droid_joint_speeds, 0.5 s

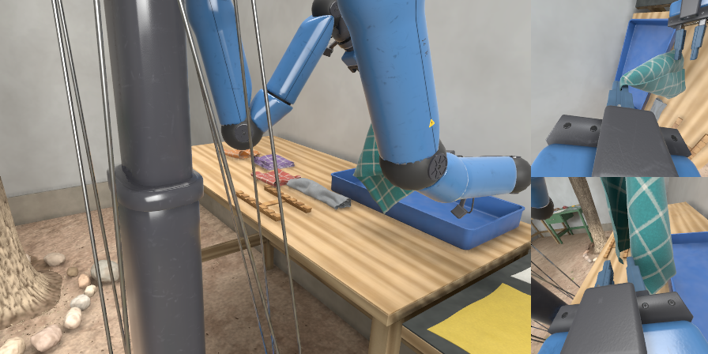R joints 2 16 67 78 -105 -100, 471 -18 198, -26 95 -17, 97 26 -1, 26. L joints -25 6 145 -11 -101 -72, 484 71 407, 75 -15 -64, -66 -7 -75, 2. Torso joints 786. Base. Camera -290 -582 478, 52 79 -32, 84 -54 1

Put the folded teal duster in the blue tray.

[-0.12, -0.04, 0.02, 0.02, 0.12, 0.01, 0.72, 0.00, 0.00, 0.00, 0.00, 0.00, 0.00, 0.96, 0.000, 0.000, 0.000, 0.000]
